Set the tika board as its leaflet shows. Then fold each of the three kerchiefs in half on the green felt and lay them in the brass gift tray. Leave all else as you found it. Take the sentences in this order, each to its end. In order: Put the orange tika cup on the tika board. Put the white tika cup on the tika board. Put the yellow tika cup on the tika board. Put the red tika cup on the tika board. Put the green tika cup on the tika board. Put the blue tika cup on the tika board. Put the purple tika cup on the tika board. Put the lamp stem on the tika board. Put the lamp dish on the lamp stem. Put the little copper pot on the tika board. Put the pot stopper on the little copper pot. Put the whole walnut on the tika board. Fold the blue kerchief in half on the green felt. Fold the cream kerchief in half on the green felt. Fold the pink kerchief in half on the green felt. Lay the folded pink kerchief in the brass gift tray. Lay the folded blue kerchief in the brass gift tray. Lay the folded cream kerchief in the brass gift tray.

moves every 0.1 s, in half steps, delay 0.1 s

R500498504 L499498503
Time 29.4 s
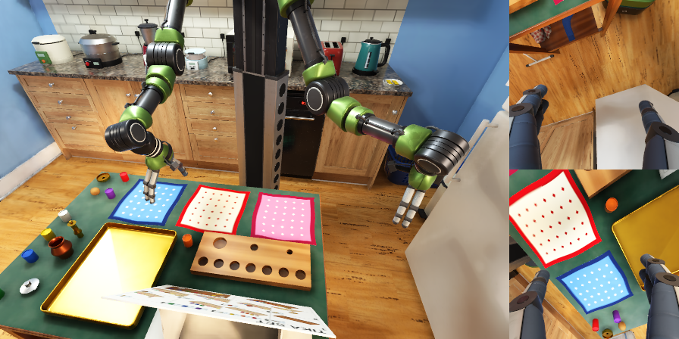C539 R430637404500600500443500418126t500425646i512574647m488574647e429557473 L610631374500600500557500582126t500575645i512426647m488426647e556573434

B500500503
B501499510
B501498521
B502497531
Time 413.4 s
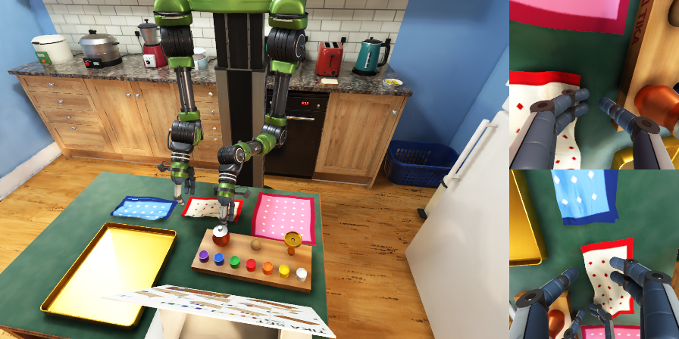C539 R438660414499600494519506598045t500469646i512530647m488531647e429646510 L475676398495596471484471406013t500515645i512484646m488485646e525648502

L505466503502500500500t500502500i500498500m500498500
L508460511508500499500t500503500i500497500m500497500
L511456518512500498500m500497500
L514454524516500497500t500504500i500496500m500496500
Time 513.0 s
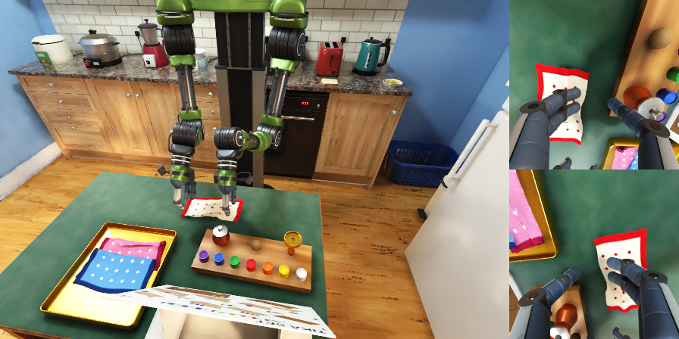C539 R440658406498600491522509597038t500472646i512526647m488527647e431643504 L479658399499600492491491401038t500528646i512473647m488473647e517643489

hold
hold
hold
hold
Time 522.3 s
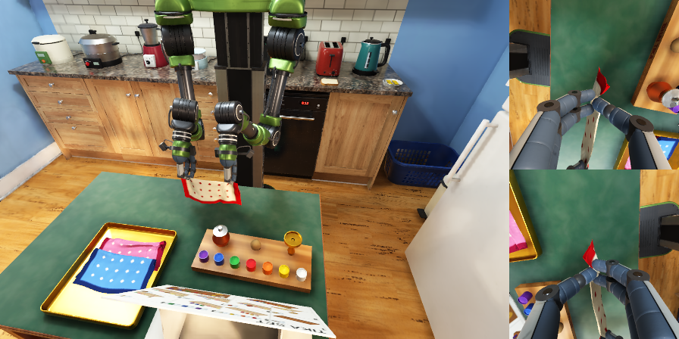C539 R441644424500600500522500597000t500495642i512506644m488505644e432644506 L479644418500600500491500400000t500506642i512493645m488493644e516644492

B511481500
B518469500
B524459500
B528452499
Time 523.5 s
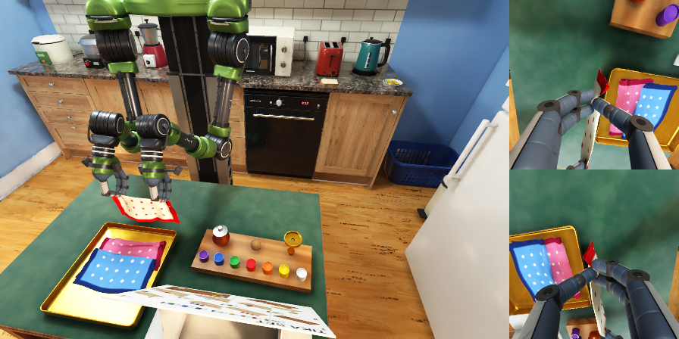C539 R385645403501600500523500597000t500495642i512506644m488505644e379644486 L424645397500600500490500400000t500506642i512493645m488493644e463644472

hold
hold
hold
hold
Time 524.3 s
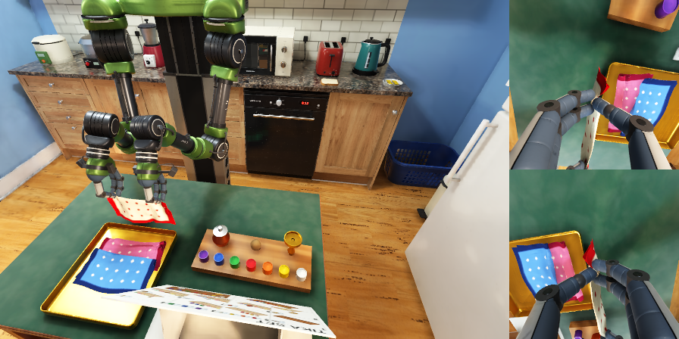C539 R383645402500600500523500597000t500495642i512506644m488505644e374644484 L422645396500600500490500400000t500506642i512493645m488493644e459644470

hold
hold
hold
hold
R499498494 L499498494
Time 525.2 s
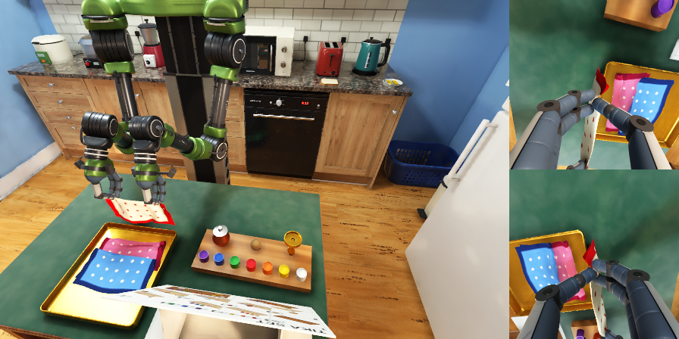C539 R383644400500600500523500597000t500495642i512506644m488505644e374644483 L421644393500600500490500400000t500506642i512493645m488493644e458643468

R485494444 L487494443496498501500
R486496439494500501500 L486494439494498501500
R486496437 L488496437494500501500
R488496437494500501500 L490498437492500501500
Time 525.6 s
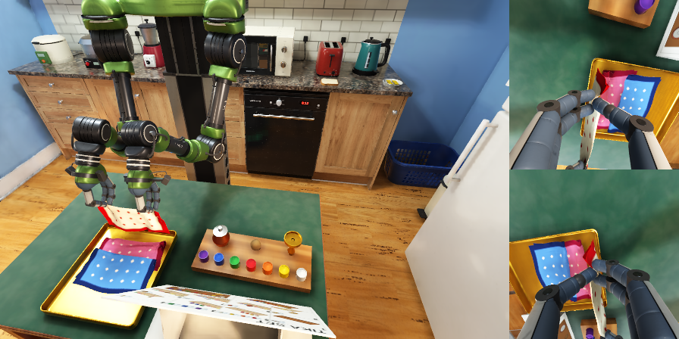C539 R381644392500600498523502597000t500495642i512506644m488505644e374641477 L419644386500600498491498400000t500506642i512493645m488493644e456641463

R490496437494500501500 L490498437
R489498435492500501500 L490498437492500501500
R489498435492500501500 L489498435492500501500
R489498435492500501500 L489498435492500501500
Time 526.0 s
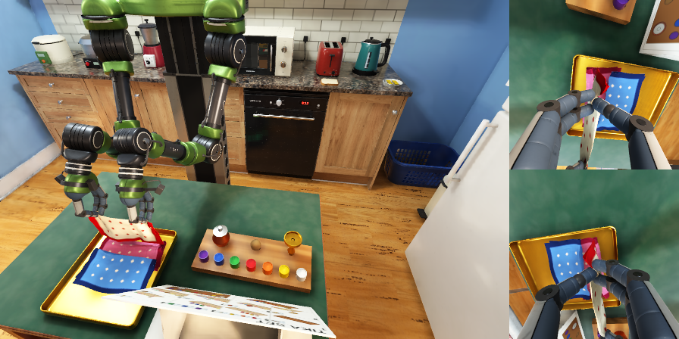C539 R379644380499600495523505597000t500495642i512506644m488505644e374638471 L417644374499600495491495401000t500506642i512493644m488493644e454638458

R489498435492500501500 L489498435492500501500
R489498435492500501500 L489498435490500502500
R489498435490500502500 L491498435490500502500
R490498437490500502500 L492498437490500502500
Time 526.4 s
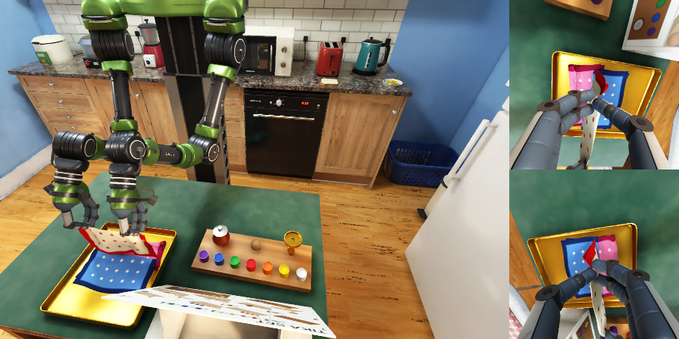C539 R377644370499600492523509597000t500495642i512506644m488505644e374635465 L416644364499600491491491401000t500506642i512493644m488493644e452634452

R490498437490500502500 L492498437490500502500
R490498437490500502500 L490498437490500502500
R490498437490500502500 L490498437490500502500
R490498439490500502500 L490498439492500501500
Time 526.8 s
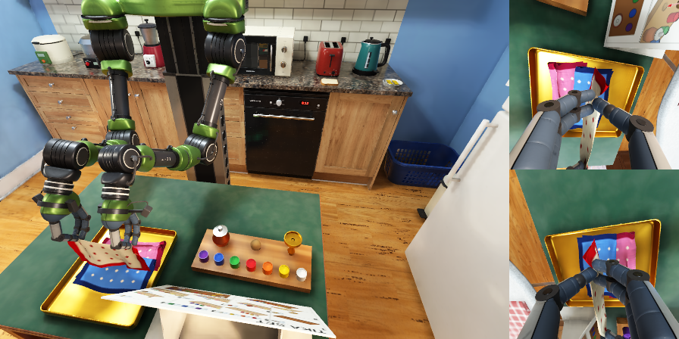C539 R376644360498599487522513597000t500495642i512506644m488505644e373631460 L414644353498599486491486401000t500506642i512493644m488493644e451631447

R490498439490500502500 L490498439492500501500
R490500439490500502500 L490498439490500502500
R490502439490500502500 L492500438490500502500
R490506439490500502500 L492504438490500502500
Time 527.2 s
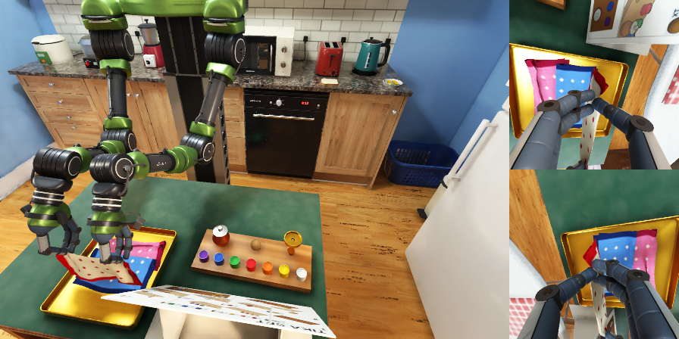C539 R374644348497598482522519596000t500495642i512506644m488505644e373627455 L412644342497598482491481402000t500506642i512493644m488493644e450626442

R490508441490500502500 L492508440490500502500
R491512443490500502500 L491512443490500504500
R491514447490500502500 L491514447490500504500
R492516453 L492516453492500501500
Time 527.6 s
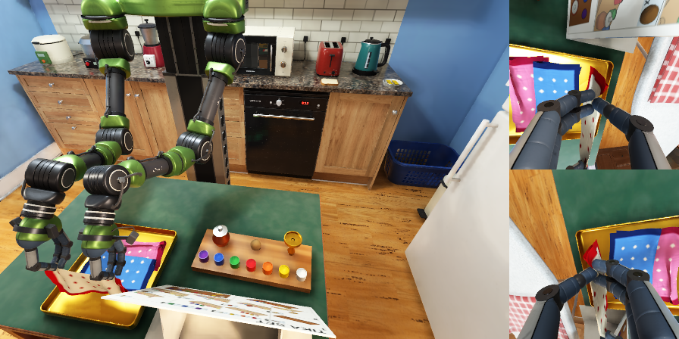C539 R372645339496597478522523595000t500495642i512506644m488505644e373623450 L411645333497597478492477403000t500506642i512493644m488493644e449622437

R493516459494500501500 L493518459492500501500
R494520462 L494520462
R495522468496500501500 L495524468
R496526478 L498526478
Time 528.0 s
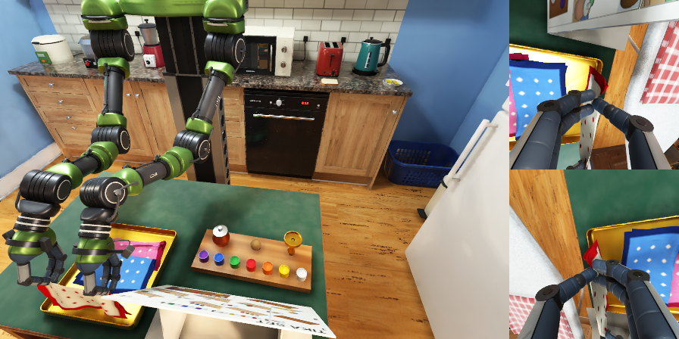C539 R371649331496597474522526594000t500495642i512506644m488505644e372619447 L409649324496596474492474404000t500506642i512493644m488493644e448618434

R498528490 L500528490498500500500
R501532504 L503532504
R503534516500500500500 L503532516500500500500
R504532522502500500500 L504532522504500499500
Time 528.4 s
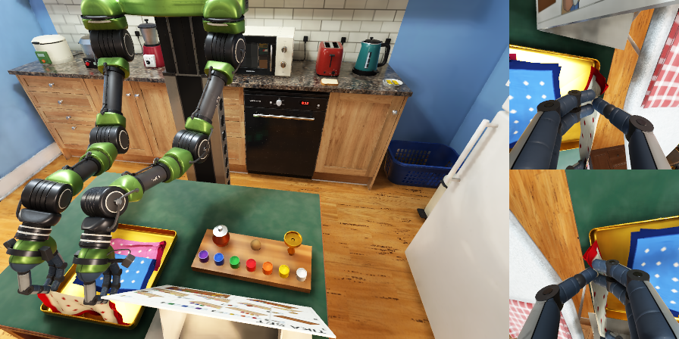C539 R371654329496596474522527594000t500495642i512506644m488505644e372618445 L409654322496596473492473404000t500506642i512493644m488493644e448617433

R504528524506500499500 L504530526506500499500
R505528528508500499500 L505528528508500499500
R505526530510500498500 L505526530510500498500
R505524532512500498500 L505524532512500498500
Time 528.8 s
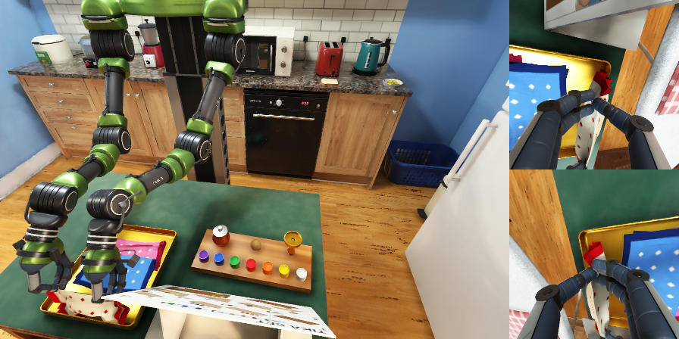C539 R371659332496597476522524595000t500495642i512506644m488505644e372621448 L410659326496597476492476403000t500506642i512493644m488493644e448619435

R505522532514500498500 L505522532512500498500
R505522532512500498500 L505522532512500498500
R505522534512500498500 L505522532512500498500
R505522534510500498500 L505522534510500498500
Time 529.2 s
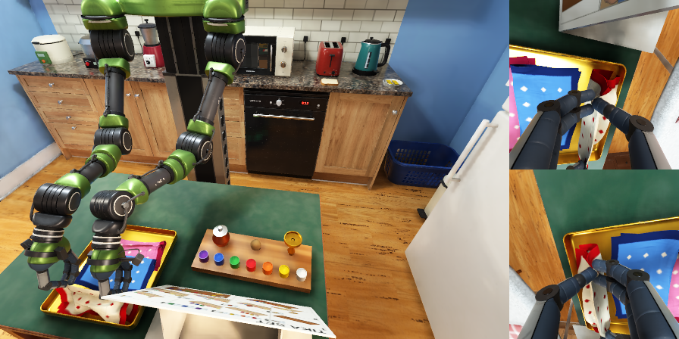C539 R372662337497598482522518596000t500495642i512506644m488505644e372622449 L410662330497598482491482402000t500506642i512493644m488493644e449621437

R505520534510500498500 L506520536510500498500
R505520534510500498500 L506520536510500498500
R506520536510500498500 L505518534510500498500
R506520536510500498500 L505520534510500498500
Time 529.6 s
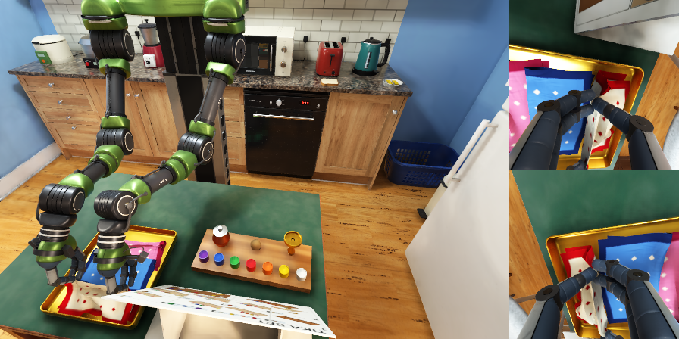C539 R373666342498599488522512597000t500495642i512506644m488505644e372624452 L411666336498599488491488401000t500506642i512493644m488493644e450623439

R505520534510500498500 L505520534510500498500
R503520534510500498500 L506520536510500498500
R503520534510500498500 L505520534510500498500
R506520536510500498500 L506520536510500498500
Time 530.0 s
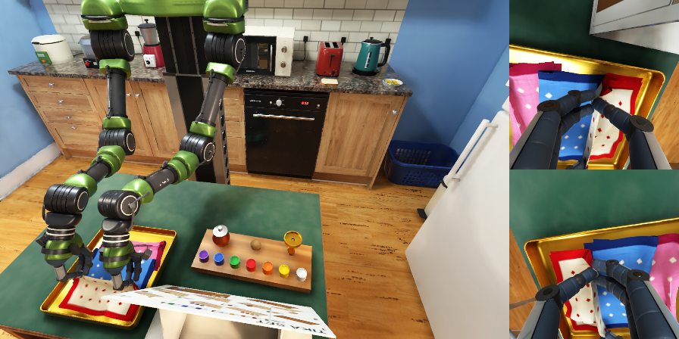C539 R374670348499600494522506597000t500495642i512506644m488505644e372626454 L412670342499600494491493401000t500506642i512493644m488493644e450625441

R505518534510500498500 L505520534510500498500
R505516532 L505516532508500499500
R505514530506500499500 L505512530506500499500
R504510524i500485492 L504510524
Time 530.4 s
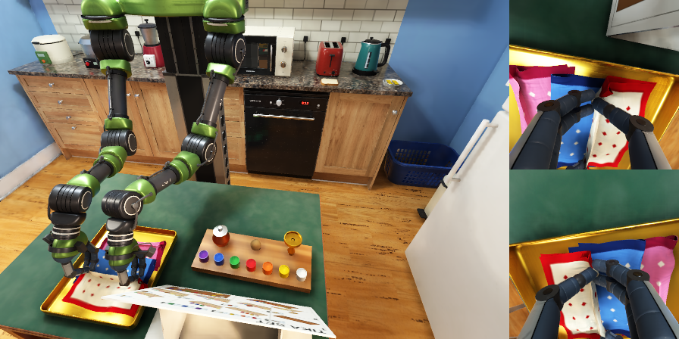C539 R374673353500600499523502597000t500495642i512506644m488505644e372628456 L413673347500600499491499400000t500506642i512493644m488493644e451627443

R503506518 L503506518
R502504512502500500500 L502504512502500500500
hold
hold
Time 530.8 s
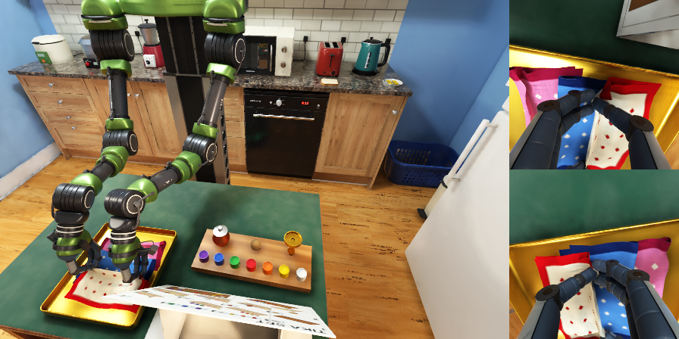C539 R375674355500600500523500597000t500495642i512505644m488505644e372630458 L413674349500600500491500400000t500506642i512493644m488493644e452629445

R500498502
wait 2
R501498506502500500500t500516491i500487494m500487494 L501496506t500483491i500514494m500514494
R504498510504500499500t500506497i500496498m500496498 L502496510502500500500t500494497i500505498m500505498
R504498512504500499500t500493502i500506501m500507501 L500498512504500499500t500506502i500496501m500495501
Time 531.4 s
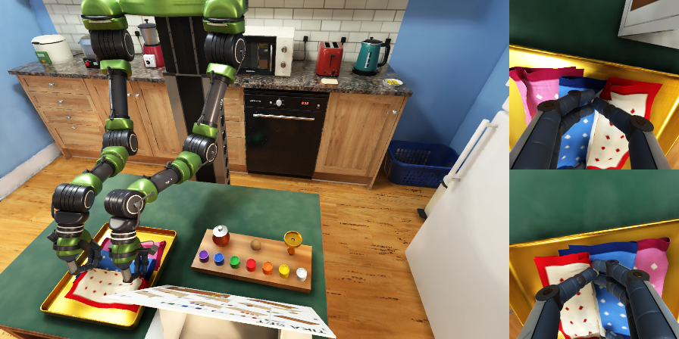C539 R375674356500600500523500597000t500495642i512505644m488505644e372630458 L413674349500600500491500400000t500506642i512493644m488493644e452629445

R504498512506500499500t500489503i500509502m500510502 L500498512506500499500t500510503i500492502m500491502
R502498512506500499500t500484504i500513502m500514502 L502498510508500499500t500515503i500487502m500487502
R502496510506500499500t500489503i500509502m500510502 L502496510t500510502i500491502m500491502
R502496512506500499500t500495501i500505501m500505501 L502496512506500499500t500504501m500496501
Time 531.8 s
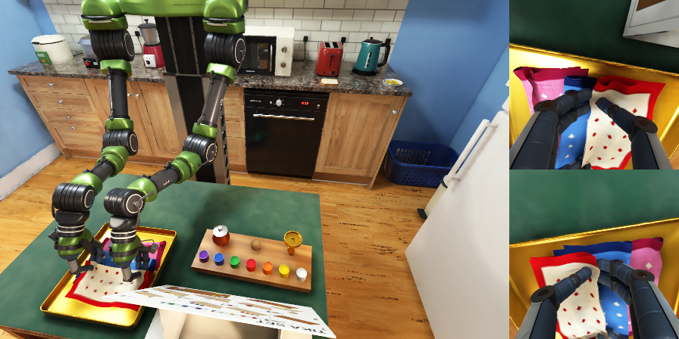C539 R375674357501600503522497597011t500485645i512513646m488513646e372630458 L413674351500600503491503400012t500515645i512486646m488486646e451629445

R502496514506500499500 L502496514506500499500i500499500m500499500
R503496516506500499500 L503496516506500499500
R503498516506500499500 L503496516506500499500
R503498516506500499500 L503498516506500499500
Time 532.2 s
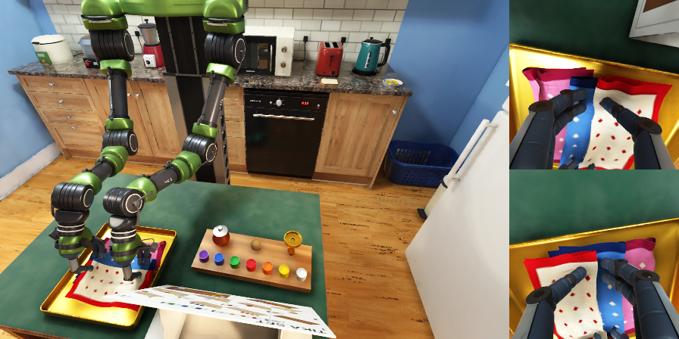C539 R376674359501600507522493597021t500480646i512518647m488518647e372630458 L414674353501600507491507401020t500519646i512482647m488482647e451629445

R503496516506500499500t500499500i500502500m500501500 L503496516506500499500t500501500i500499500m500499500
R503492518 L503492516
R505486517t500497500i500503500m500503500 L503486516t500503500i500497500m500497500
R505476517500500500500 L503478518500500500500
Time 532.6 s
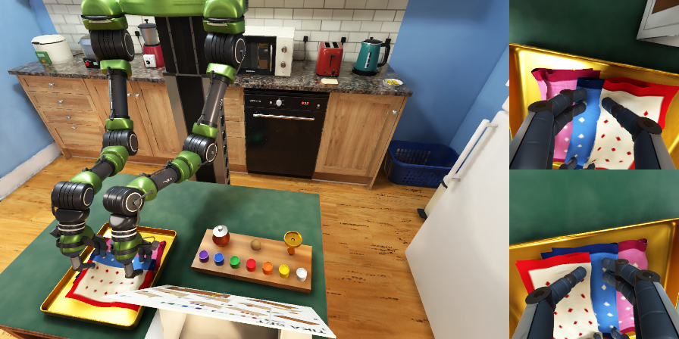C539 R376674361502600510522490597022t500480646i512519647m488519647e372630458 L414674355501600510491510401021t500520646i512481647m488481647e452629445

R505470515498500500500t500497500i500503500m500504500 L503472518498500500500t500503500i500497500m500497500
R502470512496500501500 L502470514496500501500t500503500i500497500m500497500
R502472512494500501500t500497500i500504500m500503500 L502472512494500501500t500503500i500497500m500497500
R502470512492500501500t500496500i500504500m500504500 L502470512492500501500t500504500i500495500m500495500
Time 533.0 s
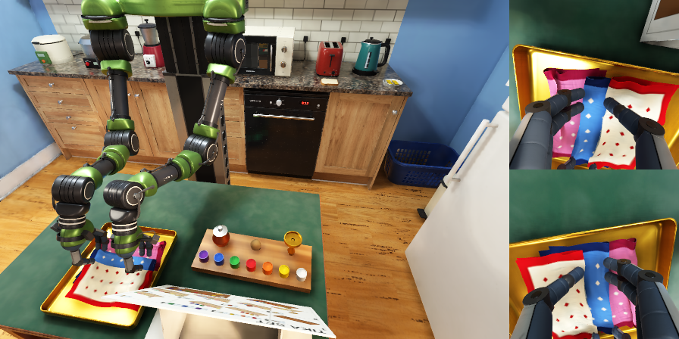C539 R377670363502600509522491597028t500477646i512522647m488522647e373631460 L414670358501600509491509401028t500523646i512478647m488478647e452630447

R502466514490500502500 L504466513492500501500i500497500m500497500
R501460520490500502500t500493500i500506500m500507500 L505460519490500502500t500507500i500493500m500493500
R502454524490500502500t500497500i500503500m500503500 L506454523488500502500t500503500i500497500m500497500
R501454528490500502500t500493500i500508500m500507500 L506454525488500502500t500508500i500492500m500492500
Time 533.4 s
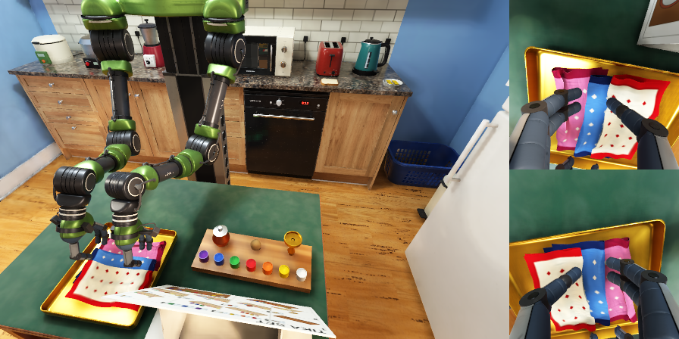C539 R377665365501600504522496597037t500472646i512526647m488527647e373633463 L415665359500600504491505400037t500528646i512474647m488474647e453632449

R501456530490500502500t500497500i500503500m500503500 L509456529490500502500t500503500i500497500m500497500
R501458532492500501500t500492500i500508500m500508500 L509458533t500508500i500492500m500492500
R500460536494502501500t500497500i500503500m500503500 L512460535494500501500t500503500i500497500m500497500
R501460540494502501500t500492500i500508500m500508500 L512460539494500501500t500508500i500492500m500492500
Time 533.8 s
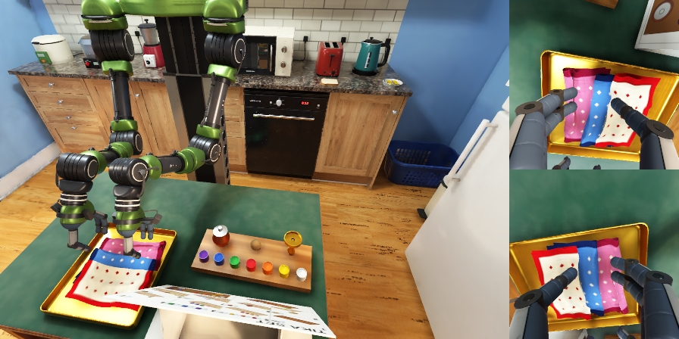C539 R377658369500600499522501597049t500466646i512532647m488533647e373636467 L416658363499600498491498400049t500534646i512467647m488467647e454635453

R499462543494502501500t500497500i500504500m500503500 L515462540494500501500t500503500i500497500m500497500
R500464547494502501500t500492500i500508500m500508500 L515464544496500501500t500508500i500492500m500492500
R500466547t500497500i500504500m500504500 L518464546496500501500t500503500i500496500m500496500
R498468549496502501500t500492500i500508500m500508500 L518468546496500501500t500508500i500492500m500492500
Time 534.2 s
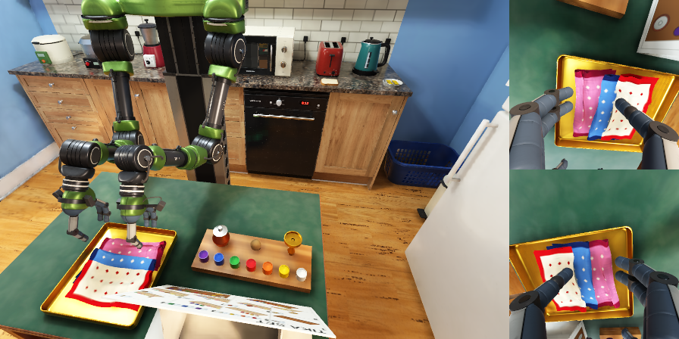C539 R377652376500600495524505597062t500460646i512539647m488539647e373638471 L418652369499600495491495401062t500540646i512461647m488461647e455638457

R498468549496504501500t500496500i500504500m500504500 L520470547496500501500t500504500i500496500m500496500
R498472551496504501500t500492500i500508500m500508500 L520472547496500499500t500508500i500492500m500492500
R498472551496504501500t500496500i500504500m500505500 L520474547496500499500t500504500i500495500m500495500
R498476551496502501500t500493500i500508500m500508500 L520474547496500501500t500507500i500492500m500492500
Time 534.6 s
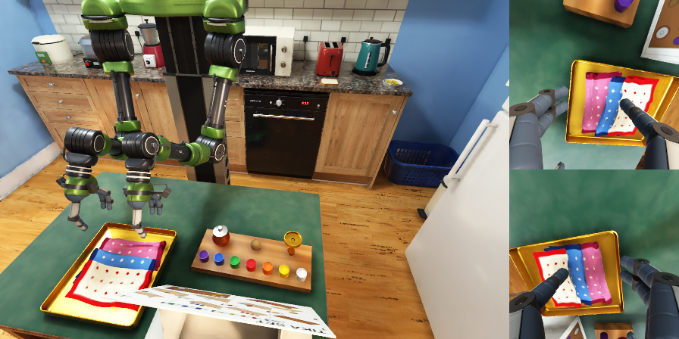C539 R376647383499600492525507596076t500453646i512546647m488546647e373641476 L421647376498600493491493401076t500547646i512454647m488454647e457640462

R498476551496502501500i500505500m500505500 L520478547496500501500i500495500m500495500
R496480551496502501500t500493499i500507499m500507499 L520478547494500501500t500507499i500493499m500493499
R494480552494504501500 L520480547t500505499
R495482554t500494500i500506500m500506500 L522480549494500501500t500506500i500494500m500494500
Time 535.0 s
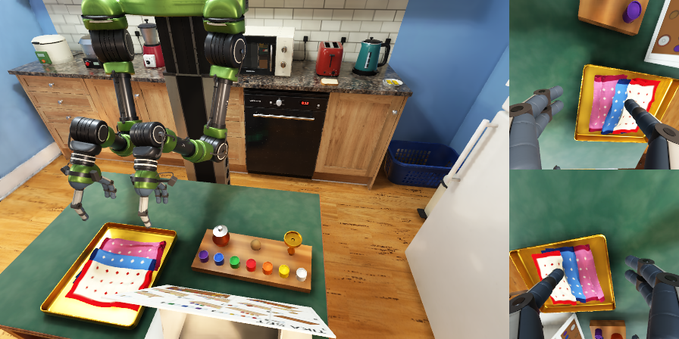C539 R376644390499600490526510596088t500447646i512552647m488552647e373643481 L424644383498600490491490401089t500553646i512448647m488448647e459643466

R495482554494504501500i500504500m500504500 L524482549t500504500i500496500
R495482556t500494500i500506500m500506500 L524482549494500501500t500506500i500494500m500494500
R495484556496502501500 L524484551
R495486556496502501500t500494500i500506500m500506500 L523486551496500501500t500506500i500494500m500494500
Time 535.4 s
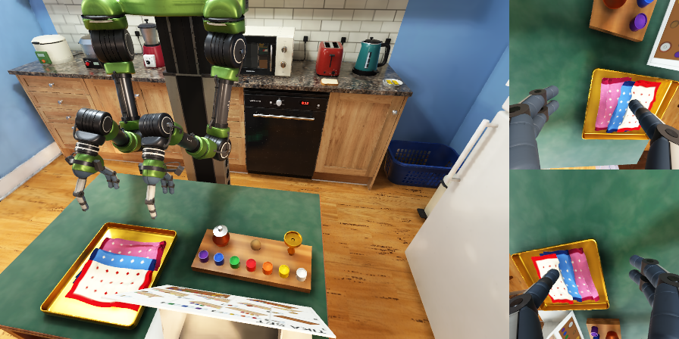C539 R375641399498599487528513595102t500439646i512559647m488559647e372645487 L427641391498599487491487401103t500560646i512441647m488440647e462645472

R497488555496502501500t500496500 L523488551496500501500m500496500
R497490555t500494500i500506500m500506500 L521490551t500506500i500494500m500494500
R499490555498500500500 L521490551498500500500
R499492555498500500500t500495500i500506500m500505500 L521492551498500500500t500505500i500495500m500495500
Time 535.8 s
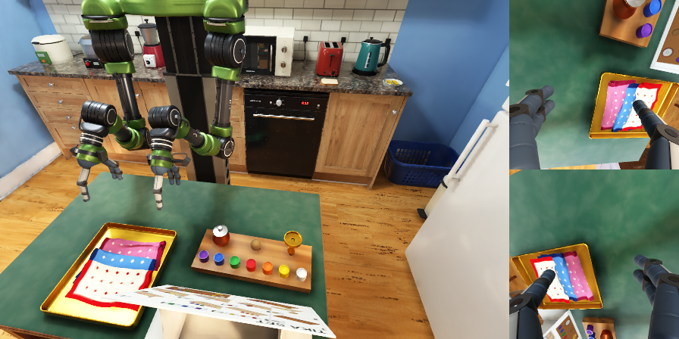C539 R374639408498599485529515594115t500433645i512566647m488566647e371647494 L431639399497599484491484402116t500567646i512434647m488434647e465647478

R499494555 L519492552i500496500
R498494551498500500500t500496500i500504500m500504500 L518494548498500500500t500504500i500496500m500496500
R499496545t500496500i500503500m500504500 L515496542t500504500i500497500m500497500
R500496535 L511498533
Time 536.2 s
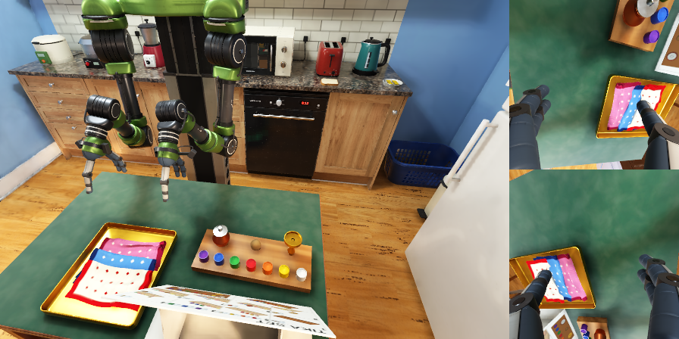C539 R374638416498599483529517594126t500428645i512572646m488571647e371648500 L434637407497599483491483402126t500572646i512428646m488429646e468648484

R500498526m500501500 L508498525t500501500m500499500
R501498516 L505498515
hold
hold
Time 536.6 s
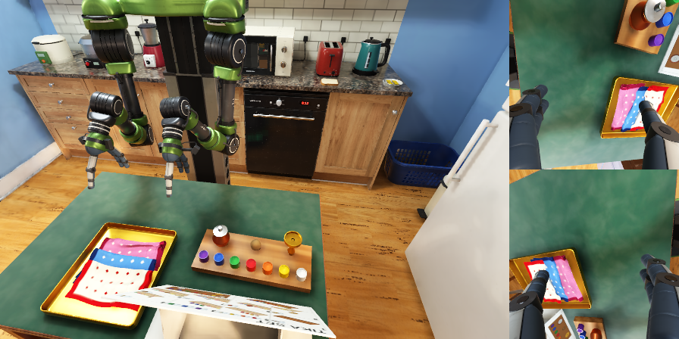C539 R374637421498599483529517594126t500425645i512574646m488574646e370649504 L436637411497599483491483402126t500575646i512426646m488426646e470649487

hold
hold
hold
hold
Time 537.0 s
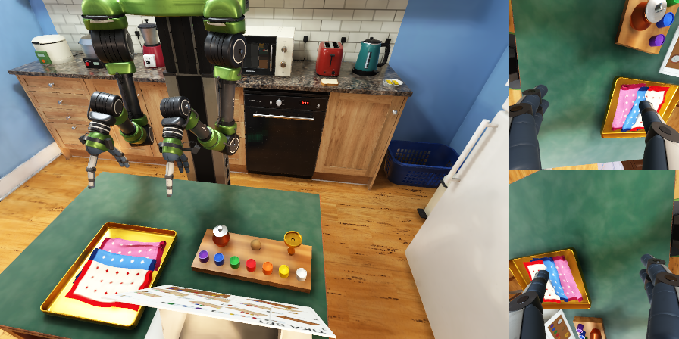C539 R374637421498599483529517594126t500425645i512574646m488574647e370649504 L436637411497599483491483402126t500575646i512426646m488426646e470649487

hold
hold
hold
hold
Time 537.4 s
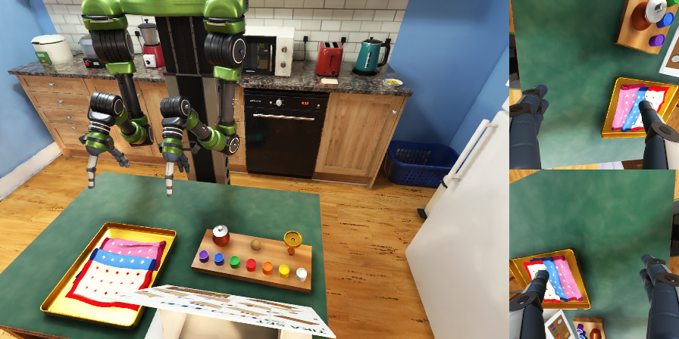C539 R374637421498599483529517594126t500425645i512574646m488574647e370649504 L436637411497599483491483402126t500575646i512426646m488426646e470649487

done
